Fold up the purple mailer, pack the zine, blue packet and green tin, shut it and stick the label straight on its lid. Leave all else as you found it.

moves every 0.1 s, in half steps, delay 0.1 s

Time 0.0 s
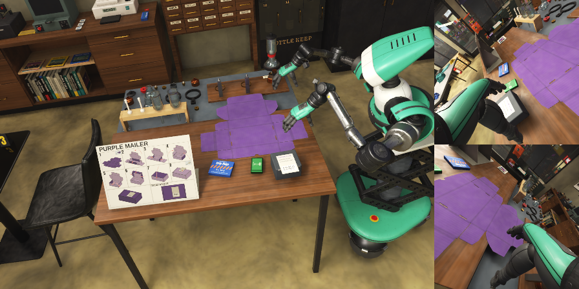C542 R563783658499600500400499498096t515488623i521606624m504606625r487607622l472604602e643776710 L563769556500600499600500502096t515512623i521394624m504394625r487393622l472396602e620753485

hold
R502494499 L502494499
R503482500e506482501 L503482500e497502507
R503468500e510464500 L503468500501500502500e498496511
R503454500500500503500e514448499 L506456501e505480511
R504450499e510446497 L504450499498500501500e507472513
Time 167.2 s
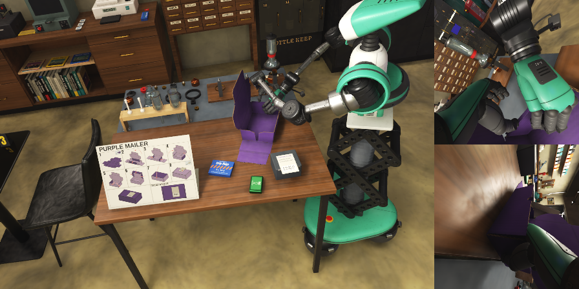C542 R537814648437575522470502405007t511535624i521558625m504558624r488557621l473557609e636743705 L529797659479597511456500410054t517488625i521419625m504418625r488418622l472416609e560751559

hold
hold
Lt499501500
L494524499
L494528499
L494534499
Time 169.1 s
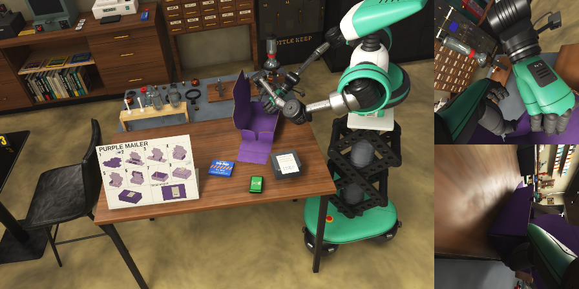C542 R537814648437574522470502405007t511535624i521558625m504558624r488557621l473557609e636743705 L529798659477597508457498410055t514489625i521419625m504418625r488418622l472416609e560751560

R496524505
R498530504
R496534505 Lt503495501
R497536507t508531486m501495498r500497499
R497538507
R497540507
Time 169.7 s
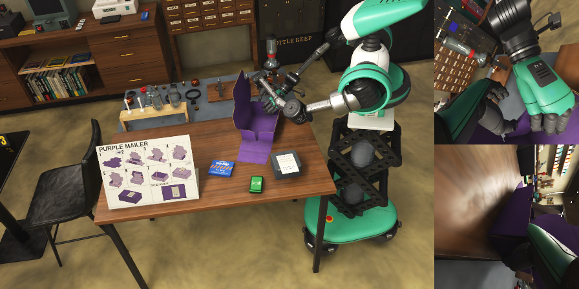C542 R537814647436574521470502405007t511535624i521557625m504557624r488556621l473557609e636744704 L529798659477597509456498410055t514489625i521419625m504418625r488418622l472416609e560751560

Lt504494500
hold
hold
Lt505494501
Lt505494501
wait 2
R496516505t507529488i499488495m500496498 Lt506494501
R500522507t507525490i500490496m500497499r500498499 Lt506493501
R501522504t506522492i500491497m500497499
R502518506t506520493i500492497m500498499r500499500
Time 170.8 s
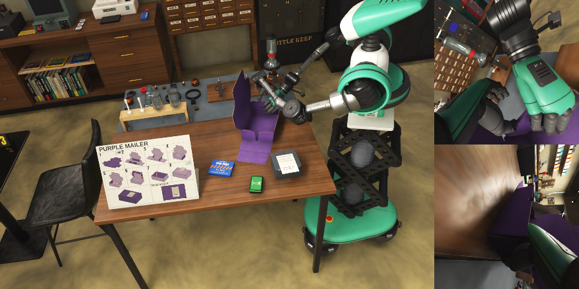C542 R537814648437575522470502405008t511535624i520557625m504557624r488556621l473557609e636744704 L529798659477597509457498410055t515488624i521419625m504418625r488418622l472416609e560751560

R497516507t506518494i499492497m500498499
R490516507t505517494i500493497
R484516509t505516495i500493498
R479516512m500499500
R476516515t504515495i500494498
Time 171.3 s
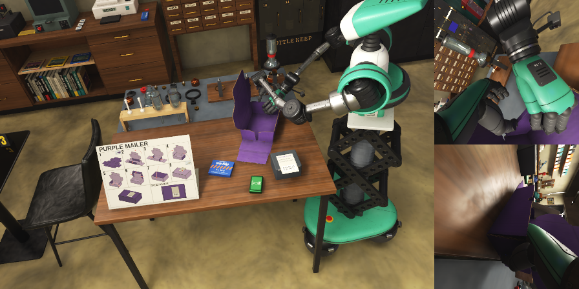C542 R536814648437574522470502405008t512534624i521558625m504558624r487557621l473557609e635743704 L529798659477597508456497410054t515487624i521419625m504418625r488418622l472416609e560751560

R473518514
Lt507495501
hold
Rt503514496i499494498 L494546499t510495501
Lt511495501
